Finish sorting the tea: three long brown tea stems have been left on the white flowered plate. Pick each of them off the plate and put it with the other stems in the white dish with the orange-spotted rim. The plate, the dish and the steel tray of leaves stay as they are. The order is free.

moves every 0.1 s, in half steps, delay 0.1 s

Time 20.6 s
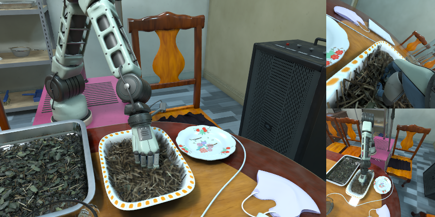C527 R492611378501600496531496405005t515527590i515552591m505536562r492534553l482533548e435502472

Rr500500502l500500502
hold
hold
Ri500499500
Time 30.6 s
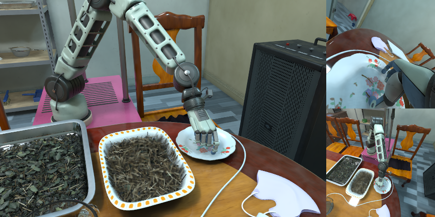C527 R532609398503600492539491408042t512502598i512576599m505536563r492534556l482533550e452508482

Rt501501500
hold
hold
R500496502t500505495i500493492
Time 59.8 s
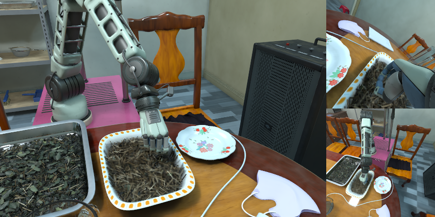C527 R497602379502600497531497405000t515533590i517543592m506538554r491536548l482535544e431500473

R490538498
R492530498
R490522500
R490516500
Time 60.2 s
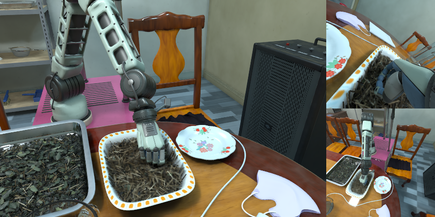C527 R495610378501600497531497405000t515533590i517543592m506538554r491536548l482535544e435502472

R490510498
R494506499
R496502501
hold
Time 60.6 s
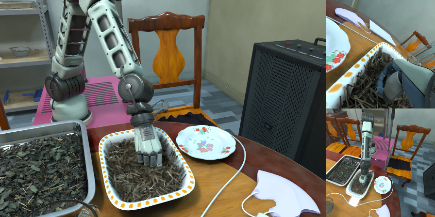C527 R494611378502600497531497405000t515533590i517543592m506538554r491536548l482535544e435502471

hold
hold
hold
hold
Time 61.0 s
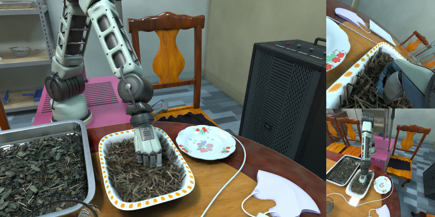C527 R493611378502600497531497405000t515533590i517543592m506538554r491536548l482535544e435502472

Rt500504498i500495497
Rt500502498i500497498m500499501r500500501l501499501
R500498502t500498499i499503499m500499504r500500502l501499503
Rt500494500i499509500m500499507r500499505l501498505
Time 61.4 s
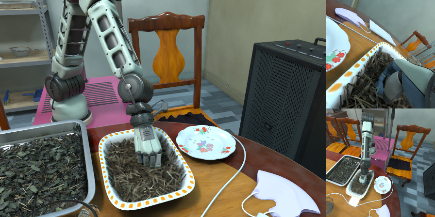C527 R493611378502600497531497405000t515532590i516543591m506537554r491535549l482535544e435502472

Rt500493501i499510501r500499503l500499503
Rt500493502i499509501m500500504
Ri499506500r500500502l500500502
Rt500497501i499504500
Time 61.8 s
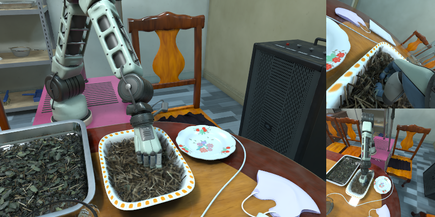C527 R493611378501600497531497405006t515526590i515553591m506536561r491534553l482533548e435502472

Rt500497501
Rr500500501
R500498502i500500501r500499501
Rt500499500
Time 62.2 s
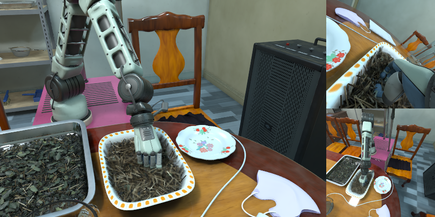C527 R493611378501600497531497405009t515524591i514555591m506536562r491535555l482533550e435502472

hold
Rt499500500i500499500
Rt499501500i500498500
hold
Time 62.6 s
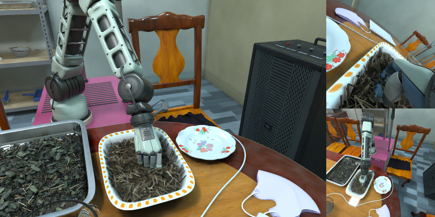C527 R494611378501600497531497405009t514524590i515555592m506536562r491534555l482533550e435502472

hold
Ri500499500
Rt500501501
hold
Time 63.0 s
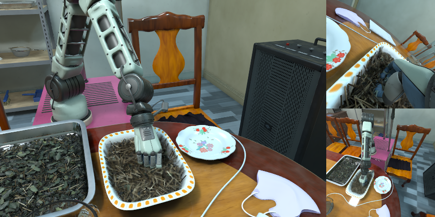C527 R494611378501600497531497405007t514525590i515553592m506536562r491534555l482533550e435502472

Rt501500500
R500496502t501497500i500503499
R500478502t499487500i498512499
R497454503t498476503i498521502
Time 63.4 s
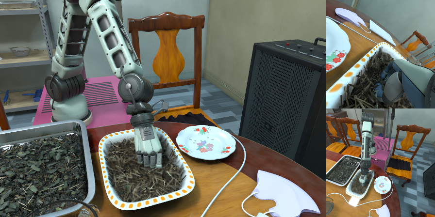C527 R494611378501600497531497405009t515524591i515555591m506536562r491534555l482533550e435502472

R492432508t498480508i498523512
R488418516t499483511i499521512
R482410525t501485508i501513507
R474414531t501489504
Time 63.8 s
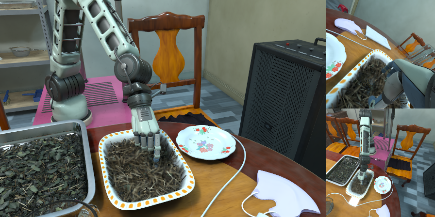C527 R492596380502600497531497405049t513499601i512584604m506536562r491534555l482533550e426497475

R468424540t500494501i501503500
R460432548
R459442552t499499500
R459452552
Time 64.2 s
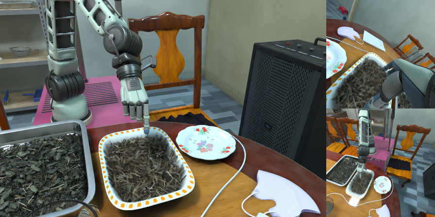C527 R484580389502600497531497405060t513490603i513589604m506536562r491534555l482533550e413491485

R468468540
R477480530
R488490518
hold
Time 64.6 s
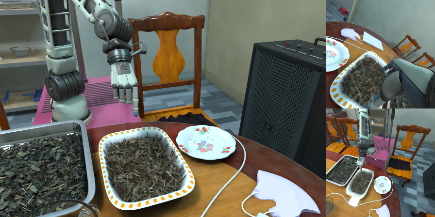C527 R478574397502600497531496405060t512490603i513589604m506536562r491534555l482533550e403488494

hold
hold
hold
hold
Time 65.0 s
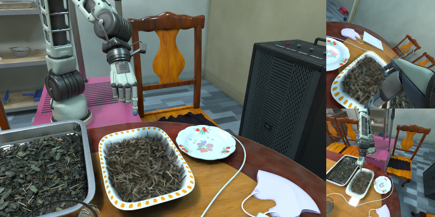C527 R478574397501600497531497405060t512490603i513589604m506536562r491534555l482533550e402487494

hold
hold
hold
hold
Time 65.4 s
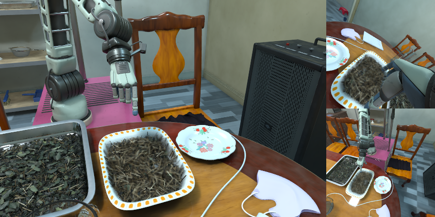C527 R478574397501600497531497405060t512490603i513589604m506536562r491534555l482533550e402487494

hold
hold
hold
hold
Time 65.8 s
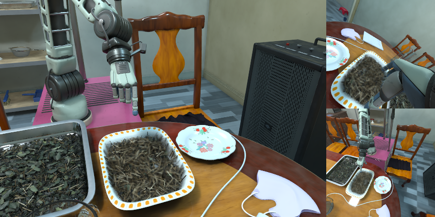C527 R478574397501600497531497405060t512490603i513589604m506536562r491534555l482533550e402487494

hold
hold
hold
hold
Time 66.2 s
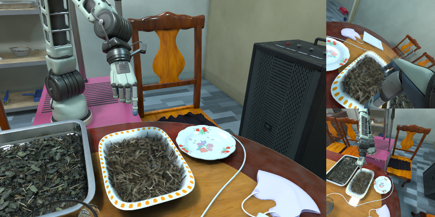C527 R478574397501600497531497405060t512490603i513589604m506536562r491534555l482533550e402487494

hold
hold
hold
hold
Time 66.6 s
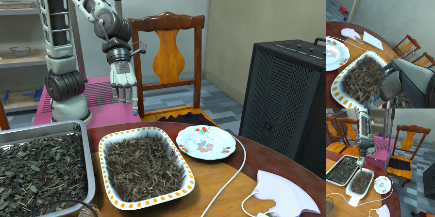C527 R478574397501600497531497405060t512490603i513589604m506536562r491534555l482533550e402487494

hold
hold
hold
hold
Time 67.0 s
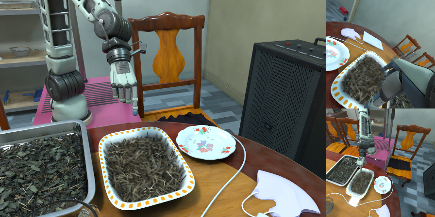C527 R478574397501600497531497405060t512490603i513589604m506536562r491534555l482533550e402487494

hold
hold
hold
hold
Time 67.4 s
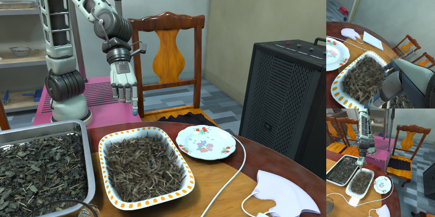C527 R478574397501600497531497405060t512490603i513589604m506536562r491534555l482533550e402487494

hold
hold
hold
hold
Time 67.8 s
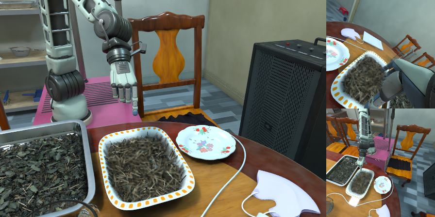C527 R478574397501600497531497405060t512490603i513589604m506536562r491534555l482533550e402487494

hold
hold
hold
hold
